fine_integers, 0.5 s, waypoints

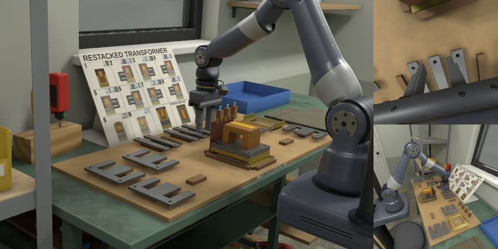R 538 -22 936, -1 1 -100, 0 100 1, 38. Base. Camera -356 1169 1375, 60 -75 -28, -77 -64 6
53772,-2154,93646,-2,-31327,-123,3767,0,0,0

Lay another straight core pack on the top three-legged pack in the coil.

53753,-2304,91528,15,-31327,-125,3767,2,-1,1
